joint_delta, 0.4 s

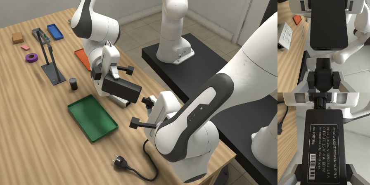R joints -31 20 52 131 100 60 -74, 547 -23 216, 10 99 -7, -26 9 96, 57. L joints 1 14 8 142 94 90 99, 459 84 176, -9 -99 7, -25 9 96, 25. Camera 767 544 795, -34 -61 -72, -87 49 1

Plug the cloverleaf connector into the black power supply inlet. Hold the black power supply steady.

R500500500500500501501490 L505499504493506491505475
